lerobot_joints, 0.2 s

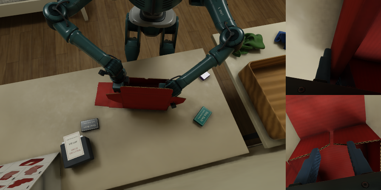R joints 93 33 -112 95 -86 65 -30, 471 -122 85, 0 11 -99, -100 0 0, 47. L joints 87 21 -116 76 -65 78 -132, 427 116 40, -42 -1 -91, 2 -100 0, 9. Torso joints 392. Base. Camera 832 0 896, -38 -2 -92, -8 100 1
{"right_j1.pos": 92.9, "right_j2.pos": 33.0, "right_j3.pos": -111.6, "right_j4.pos": 94.9, "right_j5.pos": -86.1, "right_j6.pos": 64.5, "right_j7.pos": -29.8, "right_grip.pos": 42, "left_j1.pos": 87.0, "left_j2.pos": 21.3, "left_j3.pos": -116.1, "left_j4.pos": 76.1, "left_j5.pos": -65.1, "left_j6.pos": 78.3, "left_j7.pos": -131.6, "left_grip.pos": 9, "t1.pos": 392.1, "forward.pos": 0.0, "left.pos": 0.0, "turn_left.pos": 0.0}

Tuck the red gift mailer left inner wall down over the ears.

{"right_j1.pos": 92.2, "right_j2.pos": 32.6, "right_j3.pos": -112.0, "right_j4.pos": 94.3, "right_j5.pos": -86.5, "right_j6.pos": 64.0, "right_j7.pos": -29.9, "right_grip.pos": 42, "left_j1.pos": 85.8, "left_j2.pos": 20.3, "left_j3.pos": -116.6, "left_j4.pos": 74.9, "left_j5.pos": -65.6, "left_j6.pos": 78.0, "left_j7.pos": -132.3, "left_grip.pos": 6, "t1.pos": 390.5, "forward.pos": 0.0, "left.pos": -0.2, "turn_left.pos": 0.0}
